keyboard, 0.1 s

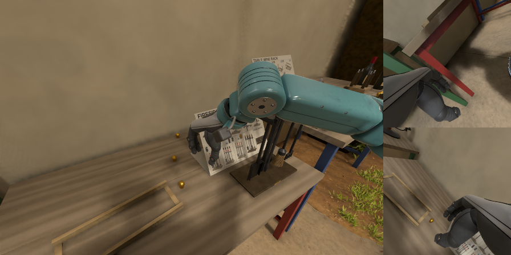R 31 273 319, 0 100 0, -63 0 77, 44, tips 15 17 124, 22 76 125, 5 76 125. L -389 716 -259, 0 100 0, 27 0 -96, 49, tips 15 -15 124, 21 -79 126, 4 -79 125. Base. Head -15 31. Camera 1199, 0 51 86, 100 0 0

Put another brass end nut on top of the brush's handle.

R> a6 f6 w7 k1
